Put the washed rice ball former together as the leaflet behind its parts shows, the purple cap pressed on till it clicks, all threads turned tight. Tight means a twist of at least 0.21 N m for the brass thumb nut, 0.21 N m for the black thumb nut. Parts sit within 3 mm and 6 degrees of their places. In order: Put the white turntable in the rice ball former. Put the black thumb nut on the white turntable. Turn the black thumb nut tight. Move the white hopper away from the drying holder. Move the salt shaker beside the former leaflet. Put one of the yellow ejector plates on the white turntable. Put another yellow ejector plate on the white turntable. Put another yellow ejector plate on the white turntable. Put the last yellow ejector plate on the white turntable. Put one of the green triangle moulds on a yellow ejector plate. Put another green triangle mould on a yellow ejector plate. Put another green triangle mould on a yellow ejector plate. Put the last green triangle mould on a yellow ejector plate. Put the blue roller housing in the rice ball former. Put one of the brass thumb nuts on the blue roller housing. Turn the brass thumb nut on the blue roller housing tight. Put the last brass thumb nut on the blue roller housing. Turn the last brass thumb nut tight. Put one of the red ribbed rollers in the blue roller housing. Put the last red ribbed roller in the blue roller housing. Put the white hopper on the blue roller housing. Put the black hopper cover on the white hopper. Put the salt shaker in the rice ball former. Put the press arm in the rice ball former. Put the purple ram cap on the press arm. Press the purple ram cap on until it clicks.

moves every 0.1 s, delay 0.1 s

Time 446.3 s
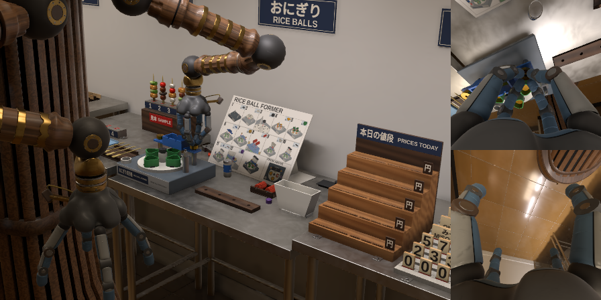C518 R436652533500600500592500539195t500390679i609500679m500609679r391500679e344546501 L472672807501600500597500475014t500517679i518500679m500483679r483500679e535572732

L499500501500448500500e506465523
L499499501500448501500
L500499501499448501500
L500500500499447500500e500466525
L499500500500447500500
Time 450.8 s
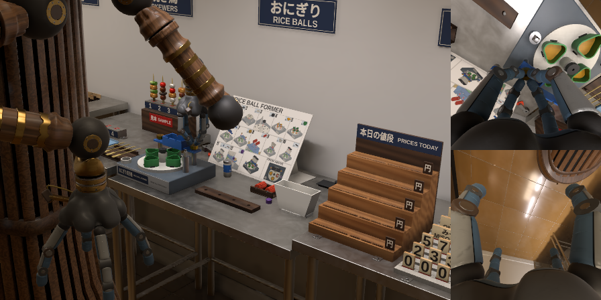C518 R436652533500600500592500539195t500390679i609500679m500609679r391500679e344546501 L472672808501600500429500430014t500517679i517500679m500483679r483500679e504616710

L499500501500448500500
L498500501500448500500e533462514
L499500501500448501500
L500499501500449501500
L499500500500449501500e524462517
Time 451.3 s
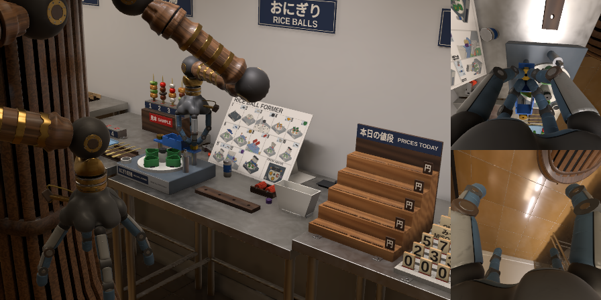C518 R436652533500600500592500539195t500390679i609500679m500609679r391500679e344546501 L472672808500600500521500402014t500517679i517500679m500483679r483500679e523595718

L499500501500448500500
L500500501500448500500
L499500500500449501500e515463519
L499499500500449501500
L500499501500451500500
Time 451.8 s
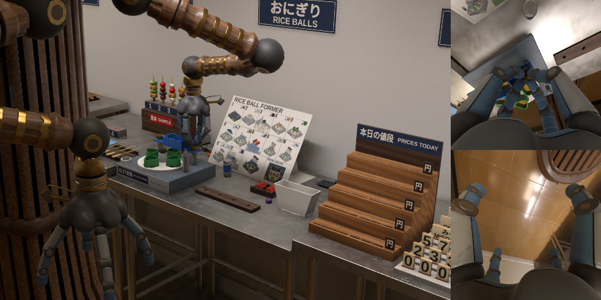C518 R436652533500600500592500539195t500390679i609500679m500609679r391500679e344546501 L472672808500600500594500465014t500517679i517500679m500483679r483500679e534575730

L500502501500468500500
L499504500
L499509500500499501500
L499513501
L499514501
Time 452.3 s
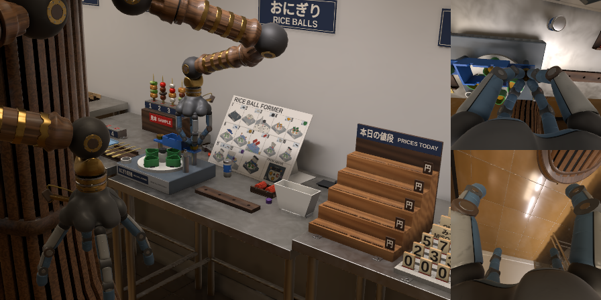C518 R436652533500600500592500539195t500390679i609500679m500609679r391500679e344546501 L472673808500600500599500513014t500517679i517500679m500484678r483500679e536566736

L499514501m500499501
hold
L500514501i500498501m500498501r499498501
hold
L500515501
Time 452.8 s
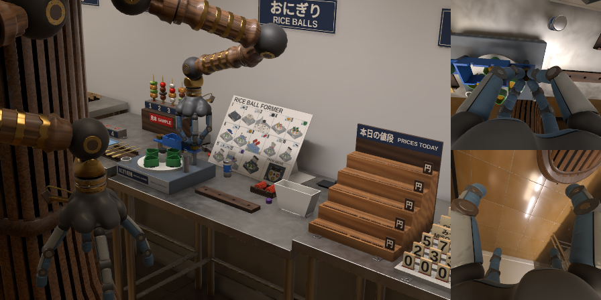C518 R436653533500600500592500539195t500390679i609500679m500609679r391500679e344546501 L472673808499600500599501513013t500517679i517501678m500484678r483501678e536566735

L500516501500502499500m501497502r499498502
L499517500500513499500i501498502
L500518501499526500500r500497502
L500518501499532500500i501497502
L500518500499533500500
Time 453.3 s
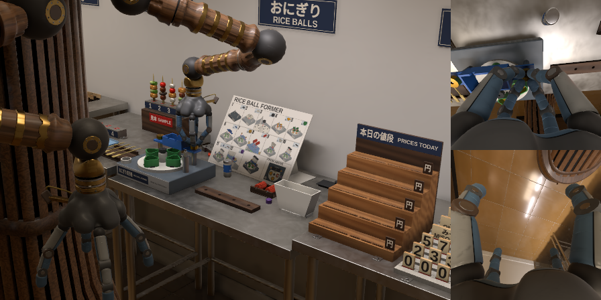C518 R436653533500600500592500539195t500390679i609500679m500609679r391500679e344546501 L472673808499600500599501488013t500517679i517501678m499484678r483501678e535571733

L499518501499533500500m501496502r499497502
L499519501499533499500
L499519500499534499500m503496503
L499518500499534500500r497496503
L499518500499533500500m505495504r495497504
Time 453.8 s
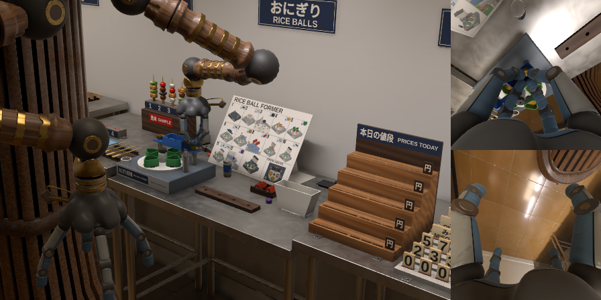C518 R436652533500600500592500539195t500390679i609500679m500609679r391500679e344546501 L472673808500600501574501433012t500517679i514499677m497485677r486501677e529585724

L499519500499533500500i505499504m506494504r494496504
L500519500498534500500t500499500i505500504m507493504r492495504
L500519500498534500500t500500501i506502504m508492504r491494505
L499519500498534500500t500500501i507503504m509492504r490493505
L499519500498534500500t500501500i508504505m510491505r489492505
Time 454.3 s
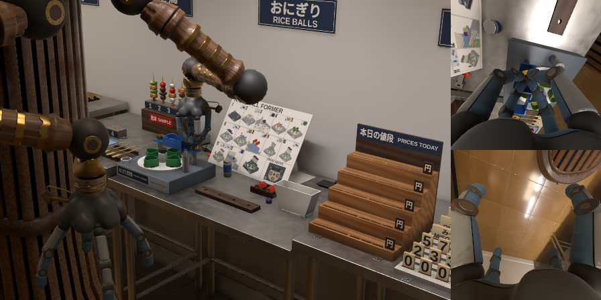C518 R436652533500600500592500539195t500390679i609500679m500609679r391500679e344546501 L472673808500600502521502402011t500516679i513495677m496485677r488502677e520599716

L499519500498534501500i509505505m510491505r488492505
L499518500498534501500i510506505m511491505r487492505
L499518500498534500500i511507506m512490505r487492506
L500519500498534500500r487493506
L500519500498534500500i512513506m514489505r486493506
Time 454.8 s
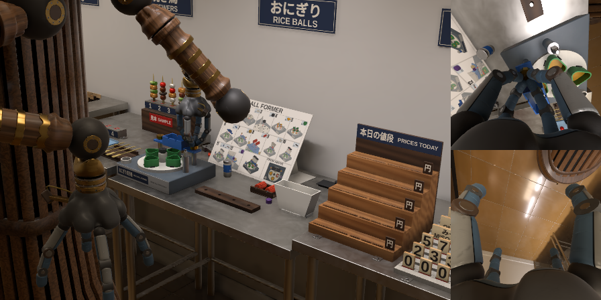C518 R436652533500600500592500539195t500390679i609500679m500609679r391500679e344546501 L472673808500600502461501408011t500517679i514492677m495486677r486501677e507613711

L501518499498534500500i513515507m515488506
L501518499498534501500i514516507m516488506r484492507
L501518499498535501500i515517507m516487506
L500519499497535500500t500501501i516514507m516486506r484492507
L500519499497534500500t500501501i517515508m517486507r483491507
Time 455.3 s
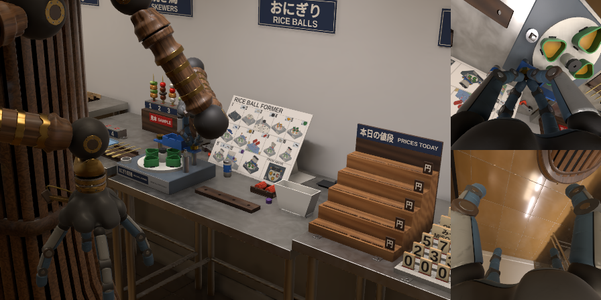C518 R436652533500600500592500539195t500390679i609500679m500609679r391500679e344546501 L472673808500600502415501448011t500517679i513494677m496486677r485501677e491625708

L500519499497534501500i517516508m519485507r488494505
L500518498498534501500i518517509m519484508r506504498
L499519499498534501500i519516508m518482507r511507495
L498519500498534500500i521515509m517481508r510505496
L498518500498534500500i522515509m519480508r506503497
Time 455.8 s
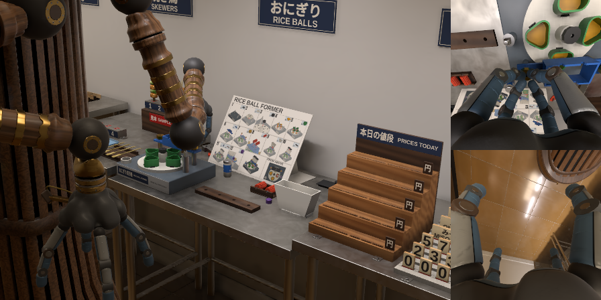C518 R436652533500600500592500539195t500390679i609500679m500609679r391500679e344546501 L472674808500600501400500507009t500517679i512500677m497487677r479498681e472634709

L498518501499535501500i523514509m520479508r503501499
L498518501499535501500t500501501i524514509m522478508
L498518501498534500500i525513509
L497518502498532500500i526513510m518477509
L497518502499522501500i527511510m517476509
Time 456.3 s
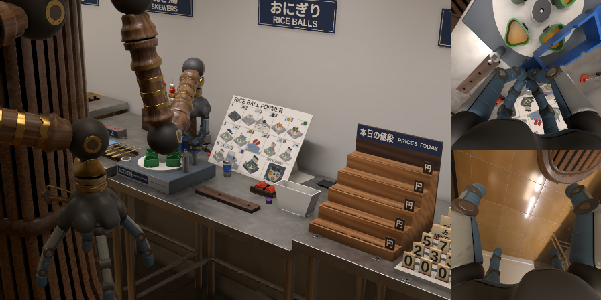C518 R436652533500600500592500539195t500390679i609500679m500609679r391500679e344546501 L472673807500600501423500564010t500517679i513502677m502487677r483500679e454639712

L498518502i527511510m516475509
Li528510510
Li529509510m515474509
L500501502500500500500i529508511m514473510r500499500
L499502502499501500500i530508511e521496493
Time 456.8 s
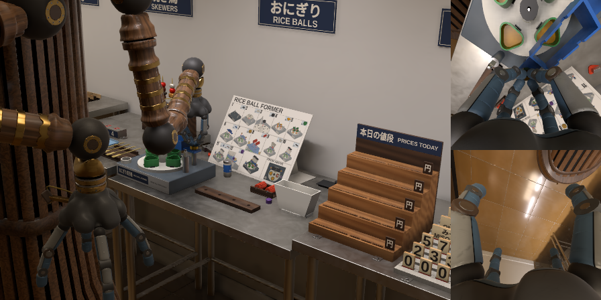C518 R436652533500600500592500539195t500390679i609500679m500609679r391500679e344546501 L472673807500600501431500572015t500517679i515504678m506483679r483501679e451639713

L498504502i516501505m495500500e535492490
L499500500500502501500t500499499i486492495m489517494e524493494
L499496499i478490492m488520493e521494495
L499491500i481493493m491513495e533490496
L500491501i490497496m495506497e530490499
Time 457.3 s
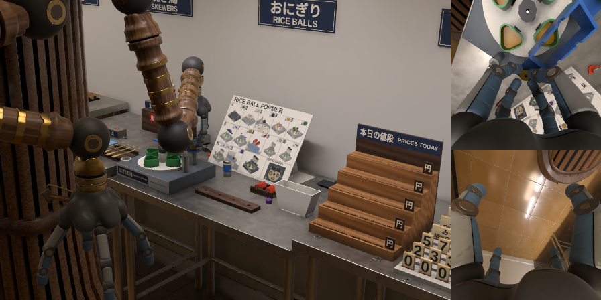C518 R436652533500600500592500539195t500390679i609500679m500609679r391500679e344546501 L472672807500600500432500573018t500517679i524502682m504479681r482500679e462637711

L500495502i496499498e514495501
L499498502e504499501
Le500499500
hold
hold
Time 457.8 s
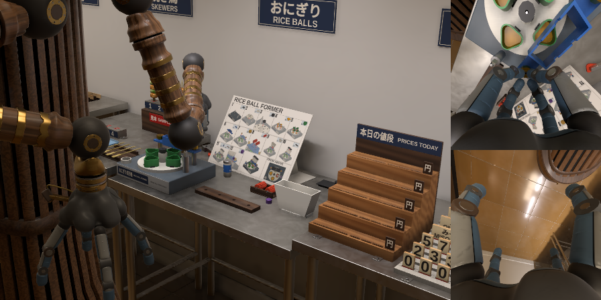C518 R436652533500600500592500539195t500390679i609500679m500609679r391500679e344546501 L472669808500600500432500574014t500517679i517500679m500483679r482500679e470634710

hold
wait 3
L499501501
L499502501
hold
hold
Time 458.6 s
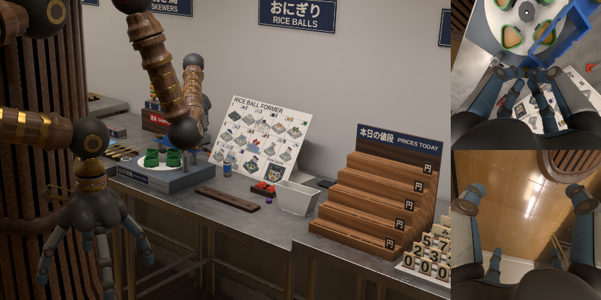C518 R436652533500600500592500539195t500390679i609500679m500609679r391500679e344546501 L472670808499600500432499574014t500517679i517500679m500483679r482500679e470634710

L500495501t500502500i501500500m500499500r499500499e514495501
L501489500500499500500t500507500i507500500m500493500r494500499e529489501
L509489497499493500500t500509500i509500500m500491500r492500500e539483497
L519492492498486501500e545478492
L530496487497479503500e545475488
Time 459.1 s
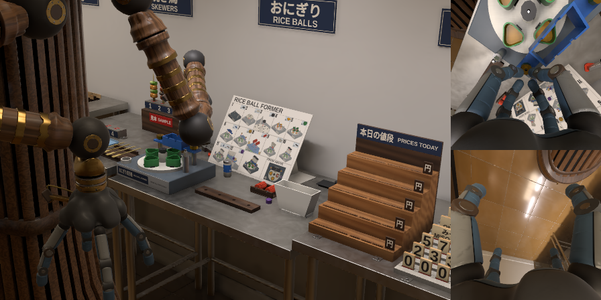C518 R436652533500600500592500539195t500390679i609500679m500609679r391500679e344546501 L474666807500600500429500570024t500522679i522500678m500478678r479500678e481630710

L537499484496474503500r498500500e541474485
L540501483496471503500e539472484
L541504482495470502500e537470484
L540509482495470501500e534470486
L539514483495471501500e531470487
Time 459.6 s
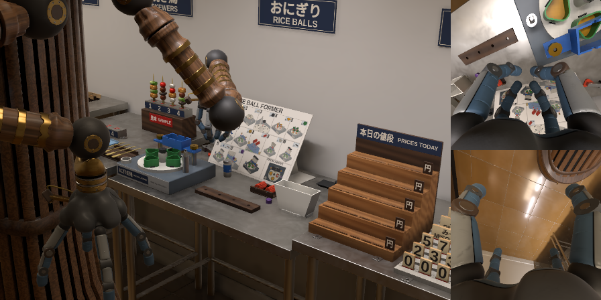C518 R436652533500600500592500539195t500390679i609500679m500609679r391500679e344546501 L494666798498600492404500528032t500526679i526500679m500474679r474500679e504615702

L538519483495471500500
L537523484495470500500
L535527485495470499500
L534529485496470498500e519476494
L531530486496472498500e517477494
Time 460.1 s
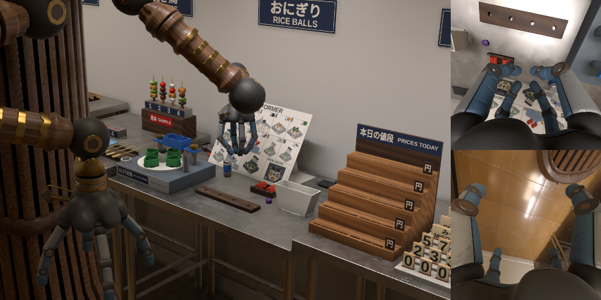C518 R436652533500600500592500539195t500390679i609500679m500609679r391500679e344546501 L516677787505598482404500470032t500526679i526500679m500474679r474500679e518600697

L529529487497474498500e507488493
L525526488498478498500e502495492
L520523490498483498500
L515518493499488498500
L510514496500492498500
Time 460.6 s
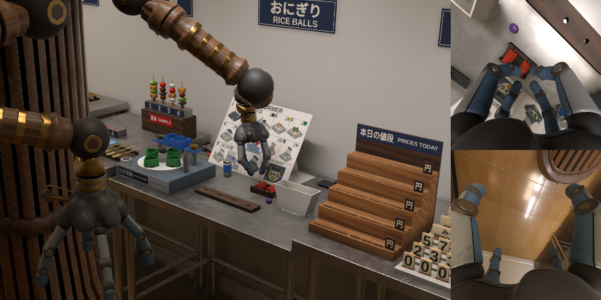C518 R436652533500600500592500539195t500390679i609500679m500609679r391500679e343546501 L531693780517597481428499431032t500526679i526500679m500474679r474500679e523593695

L503509499500496499500
L500504500
L499502501
hold
hold
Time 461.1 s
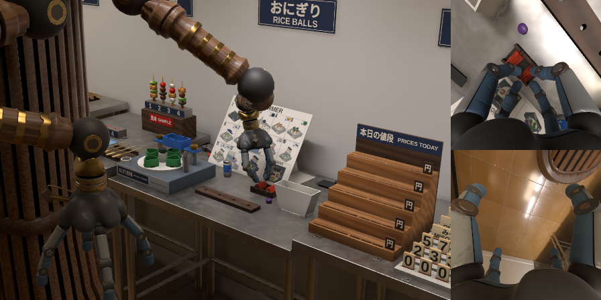C518 R436652533500600500592500539195t500390679i609500679m500609679r391500679e343546501 L534697778519597483433500426032t500526679i526500679m500474679r474500679e523593694

hold
hold
hold
L499499501
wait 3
Lt500510499i501500500m500493499r498500500
hold
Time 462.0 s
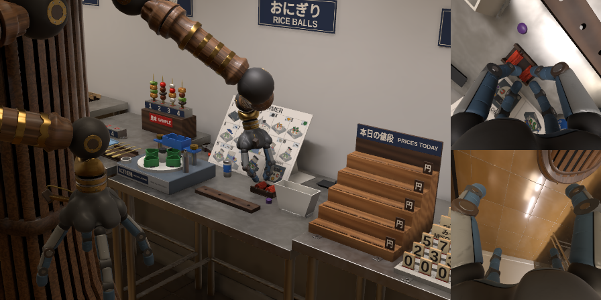C518 R436652533500600500592500539195t500390679i609500679m500609679r391500679e344546501 L534697779519597483433500426032t500526679i526500679m500474679r474500679e523593694

Lt500512499m500493499
Lt500514501m500492500
Lm500491500
Lm500490501
Lm500489501
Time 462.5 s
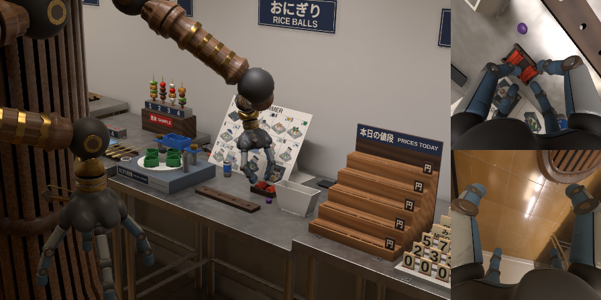C518 R436652533500600500592500539195t500390679i609500679m500609679r391500679e344546501 L534697779519597483433500426064t500546679i527500679m500462678r472500679e523593694

hold
hold
hold
L500507501
L500514501500499501500
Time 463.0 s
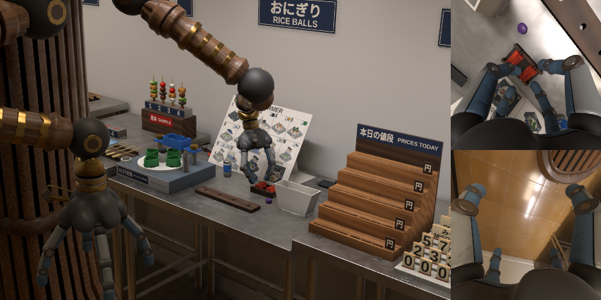C518 R436652533500600500592500539195t500390679i609500679m500609679r391500679e344546501 L534697779520597483433500426074t500547679i527500679m500453679r472500679e523593694

L499515501
L500512501
L499510501
L499508501e500501502
hold
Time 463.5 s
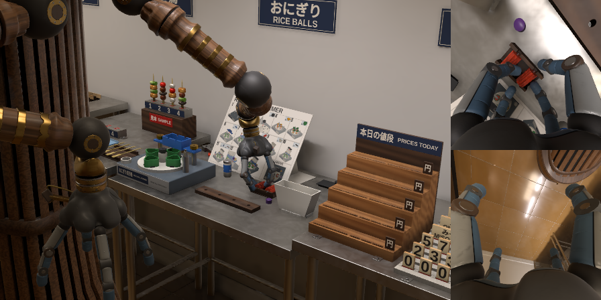C518 R436652533500600500592500539195t500390679i609500679m500609679r391500679e344546501 L534705779519597483434499425075t500547679i527500679m500452679r472500679e521596696

hold
hold
Li497500500r503500500
Li493500497r507500497
Li493500497r507500497
Li493500496r507500496
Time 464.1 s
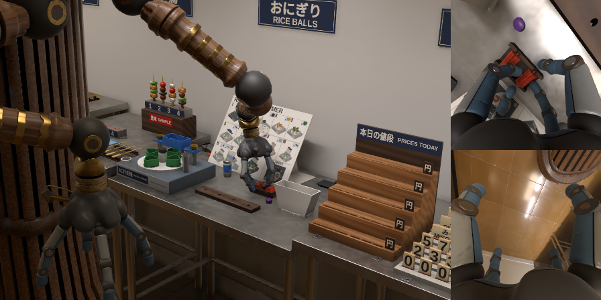C518 R436652533500600500592500539195t500390679i609500679m500609679r391500679e343546501 L534705779519597483434500425075t500547679i523500678m500452679r476500677e522596696

Li493500496r507500496
Li493500496r507500496
Li493499496r507500496
hold
hold
L500497501i493500497
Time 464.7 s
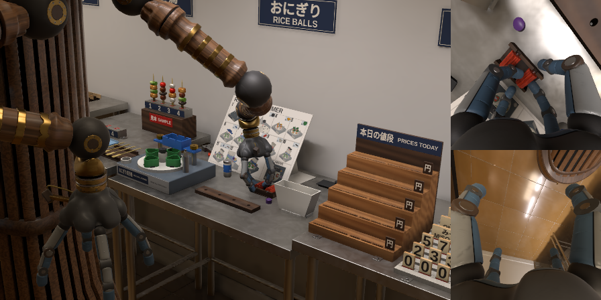C518 R436652533500600500592500539195t500390679i609500679m500609679r391500679e344546501 L534705779519597483434500425075t500547679i520500675m500452679r480500675e522596696

L500493501
L499490500
L498487501
L491483506
L480478511e504496505
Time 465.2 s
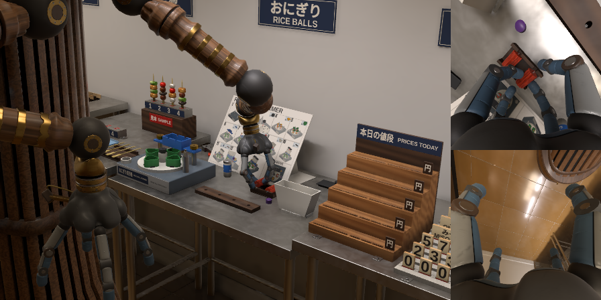C518 R436652533500600500592500539195t500390679i609500679m500609679r391500679e344546501 L534701779519597483434500425075t500547679i519500676m500452679r480500675e522594695

L470472517e504496510
L463466521e503499515
L457464523e502502520
L455465525e501503525
L454466526e498505531
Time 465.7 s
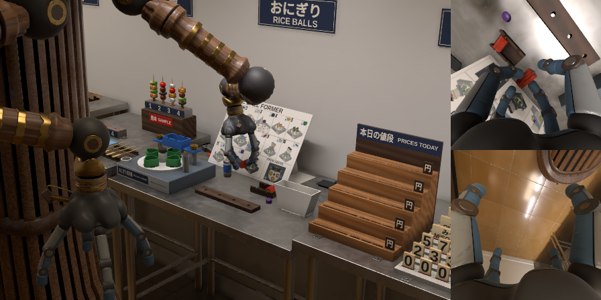C518 R436652533500600500592500539195t500390679i609500679m500609679r391500679e343546501 L517684788519597483434500425075t500547679i519500676m500452679r480500675e524593701

L452469527499500500500e503498539
L449474528e510486549
L448478529e514472560
L448483529e506477561
L447489529e493493555
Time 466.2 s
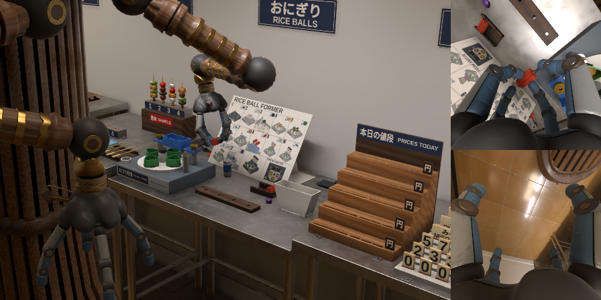C518 R436652533500600500592500539195t500390679i609500679m500609679r391500679e344546501 L491668802520597483434500425075t500547679i519500676m500452679r480500675e527588725

L449495527e490491555
L453498525e492479557
L460501521e489485547
L468505518e485500531
L479509512
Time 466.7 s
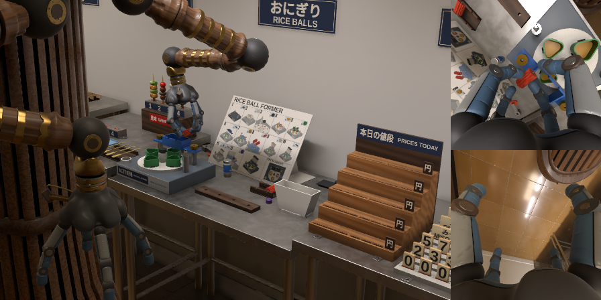C518 R436652533500600500592500539195t500390679i609500679m500609679r391500679e344546501 L464665817520596482434500425075t500547679i519500676m500452679r480500675e522581757

L488511506
L494509502
L497505501
hold
hold
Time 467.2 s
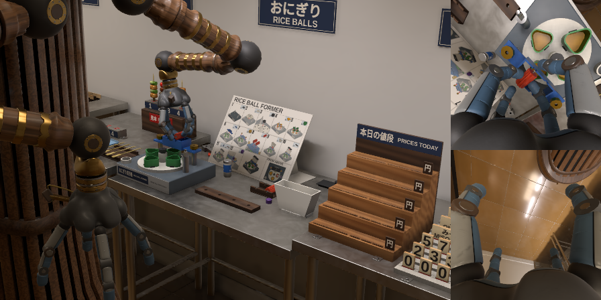C518 R436652533500600500592500539195t500390679i609500679m500609679r391500679e344546501 L458670820519597482434499425075t500547679i519500676m500452679r480500675e518584762

hold
L500500500
L500502500500501500500
L500503500500502500500
L499503500
L499504501
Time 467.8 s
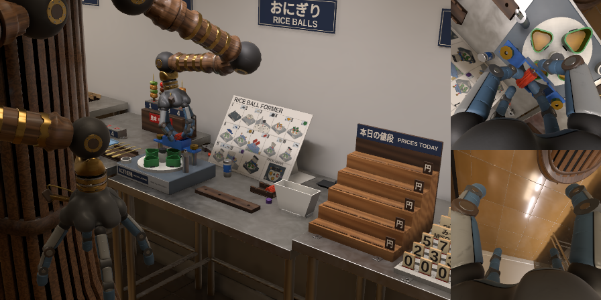C518 R436652533500600500592500539195t500390679i609500679m500609679r391500679e344546501 L458671820519597482433499426075t500547679i519500676m500452679r480500675e517585761

L499505501
L499504500
L499504500
L499504500
hold
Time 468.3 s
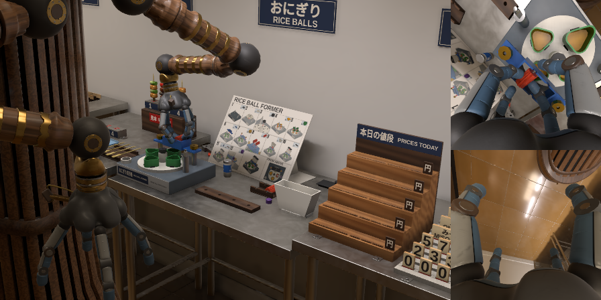C518 R436652533500600500592500539195t500390679i609500679m500609679r391500679e344546501 L458673820519597482432499426075t500547679i519500676m500452679r480500675e517586761

L498501500
hold
L499500500
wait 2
Li503500500r497500500
hold
Li503500500r497500500
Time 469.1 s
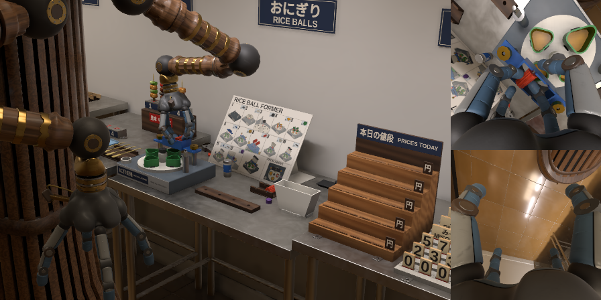C518 R436652533500600500592500539195t500390679i609500679m500609679r391500679e344546501 L458674820519597482432499426075t500547679i520499676m500452679r480500675e517586761

Li503500500r497500500
Li503500500r497500500
Li503500500r497500500
Li503500500r497500500
Li503500500r497500500
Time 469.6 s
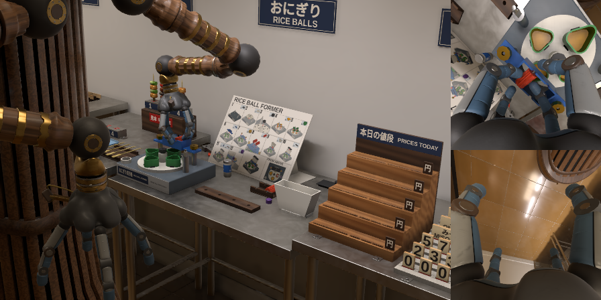C518 R436652533500600500592500539195t500390679i609500679m500609679r391500679e344546501 L458674820519597482432499426075t500547679i523499674m500452679r475500675e517586761

Li503500500r497500500
Li503500500r497500500
Li503500500r498500499
Li504500500
hold
Li506500502r499500500
Li507500503
Li507500503
Li507500503
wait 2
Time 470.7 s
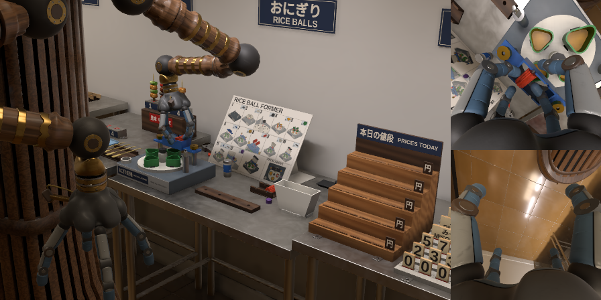C518 R436652533500600500592500539195t500390679i609500679m500609679r391500679e344546501 L458674820519597482432500426075t500547679i528499673m500452679r470500674e517586761

L500495499
L500488499e505493500
L504479497i502500502e509489498
L511473494i497500500r503500500e514487490
L526475484501500502500i497500500e523485471
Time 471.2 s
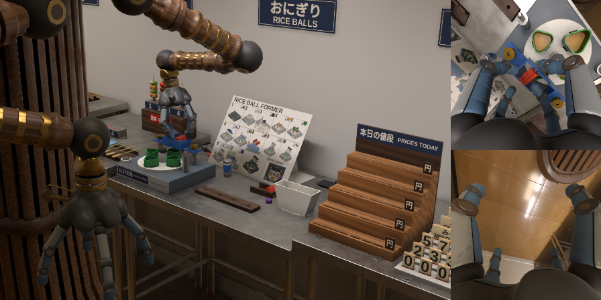C518 R436652533500600500592500539195t500390679i609500679m500609679r391500679e344546501 L460667819519597483432500426075t500547679i533499676m500452679r470500674e519584760

L541482475502500503500i497500500r503500500e530483452
L551492470503500503500i497500500r503500500e530484440
L553499468503500503500i497501500r503500500e526484436
L553506468502500503500i497501500r503500500e520486435
L552511469502500503500i497500500r503500500e514487437
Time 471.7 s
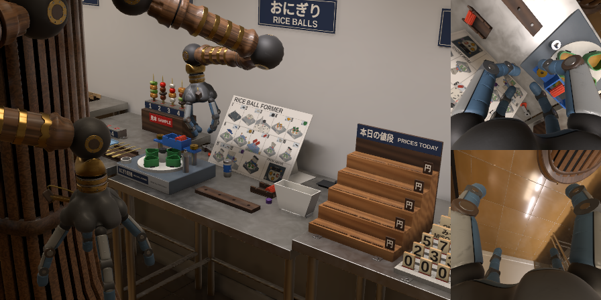C518 R436652533499600500592501539195t500390679i609500679m500609679r391500679e344546501 L485661804513598488433500426075t500547679i528500676m500452679r475500674e533575734

L551516470503500503500i497500500e508488439
L550520470503500503500r502500501e504489442
L550525471503500503500i499500501r501500501e499494448
L549528472503500503500r500500501e496497454
L547531472503500502500r498500502e494499460
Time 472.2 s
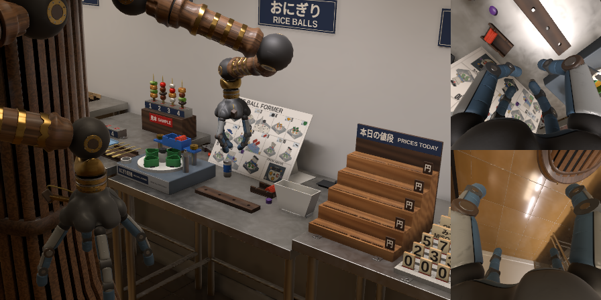C518 R436652533500600500592500539195t500390679i609500679m500609679r391500679e344546501 L513673787506600493433499426075t500547679i525500677m500452679r477500675e537569701

L545533473503500502500i501500501e492502467
L541532476503500502500i502500502r498500502e492505474
L537529479502500502500r498500502e492507480
L532525482502500502500r498500502e494505486
L526521486
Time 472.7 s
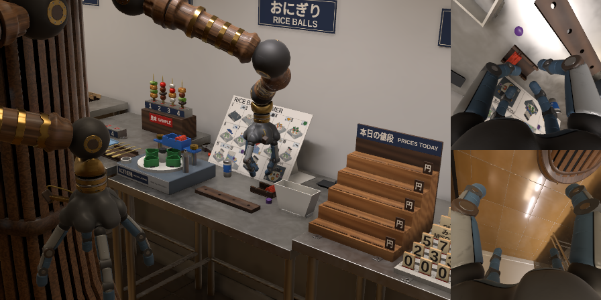C518 R436652533500600500592500539195t500390679i609500679m500609679r391500679e343546501 L537690773501600498433499426075t500547679i527500679m500452679r474500678e533571684

L517517490501500500500
L510513494501500500500
L505508498
L501504500
hold
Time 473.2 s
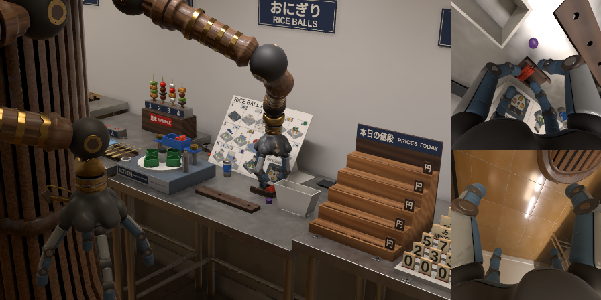C518 R436652533500600500592500539195t500390679i609500679m500609679r391500679e343546501 L544698769500600500433500426075t500547679i528500679m500452679r473500679e531573681

hold
L499500502
hold
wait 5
L500500502
hold
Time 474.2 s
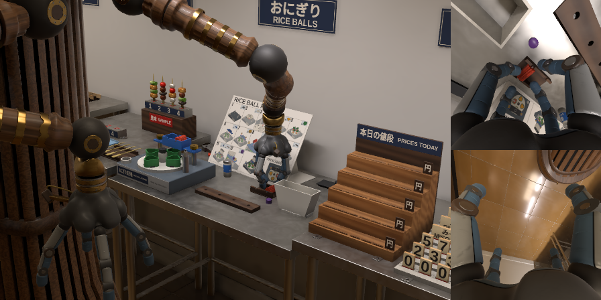C518 R436652533500600500592500539195t500390679i609500679m500609679r391500679e343546501 L544698769500600500433500426075t500547679i528500679m500452679r473500679e531574682

L499500501
hold
L499501501
L500506502
L500512503500500501500
L500514503
L500512502
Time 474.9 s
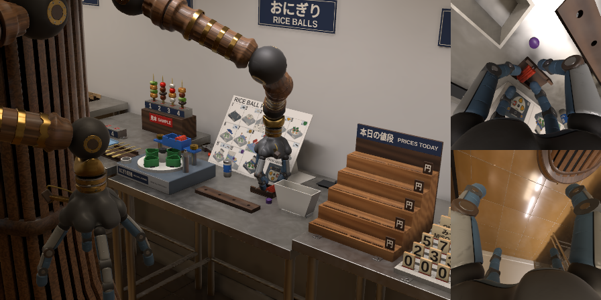C518 R436652533500600500592500539195t500390679i609500679m500609679r391500679e343546501 L544701770500600500433500426075t500547679i528500679m500452679r473500679e530576683

L500509501e500503504
L499507501
hold
hold
hold
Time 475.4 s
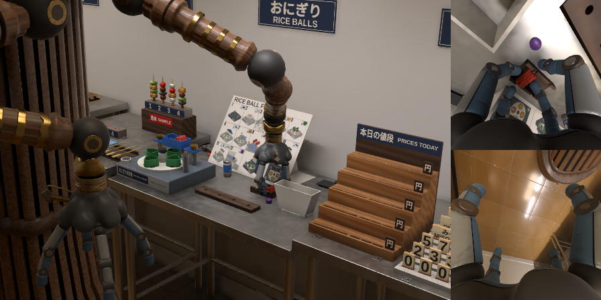C518 R436652533500600500592500539195t500390679i609500679m500609679r391500679e343546501 L544705770499600500433500426075t500547679i528500679m500452679r473500679e530578685

Li497500500r503500500
Li493500497r507500497
Li493500497r507500497
Li493500496r507500496
Li493500496r507500496
Li493500496r507500496
